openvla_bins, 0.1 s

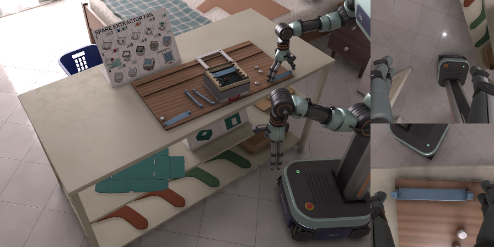R 501 -253 1887, 12 80 58, -81 41 -41, 126, tips 0 -86 139, 12 85 140, -12 85 140. L 313 97 1327, 2 70 71, -5 -71 70, 126, tips 0 75 145, 12 -74 147, -12 -74 147. Base. Camera 1214, -2 -70 -71

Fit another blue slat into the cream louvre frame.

128 128 128 128 128 128 255 128 128 128 128 128 128 128 128 128 128 128 128 128 128 128 255 128 128 128 128 128 128 128 128 128 128 128 128
